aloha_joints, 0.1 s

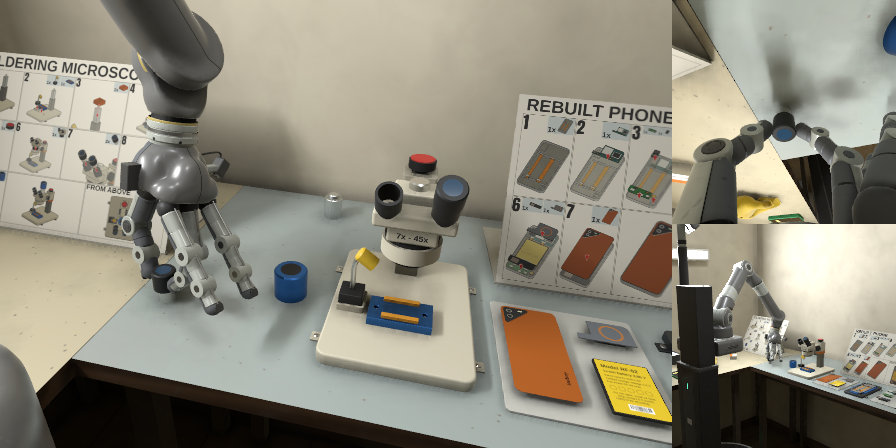R joints -27 42 -26 113 19 53 76, 496 68 49, -20 9 -98, -38 -92 0, 29, tips 0 -27 176, 30 124 157, 0 25 178, -30 124 157. Torso joints 760. Base. Camera 33 -235 407, 87 13 -47, 18 -98 5
[-0.473, 0.727, -0.462, 1.973, 0.338, 0.930, 1.331, 0.19, 0.000, -0.027, 0.176, 0.030, 0.124, 0.157, 0.000, 0.025, 0.178, -0.030, 0.124, 0.157, 0.760, 0.000, 0.000, 0.000]

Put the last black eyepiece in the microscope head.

[-0.473, 0.727, -0.462, 1.973, 0.339, 0.928, 1.330, 0.08, 0.000, -0.018, 0.173, 0.030, 0.117, 0.163, 0.000, 0.010, 0.173, -0.030, 0.119, 0.161, 0.760, 0.000, 0.000, 0.000]
